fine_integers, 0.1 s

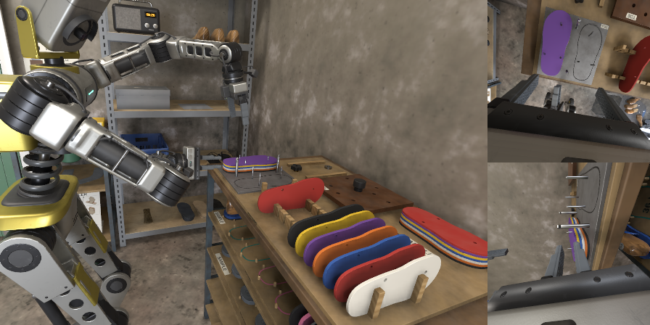R 485 86 74, 99 15 -7, -4 -22 -97, 20. L 550 69 241, 21 1 -98, 7 -100 0, 110. Base. Camera 250 -863 439, 31 88 -35, 95 -31 7
48459,8565,7395,-14812,10235,-12190,2012,55023,6880,24068,-31159,-1073,-3253,11000,0,0,0

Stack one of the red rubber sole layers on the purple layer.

47888,5179,7297,-15902,9272,-13426,2007,55015,6882,24072,-31154,-1073,-3253,11000,-8,-1,2
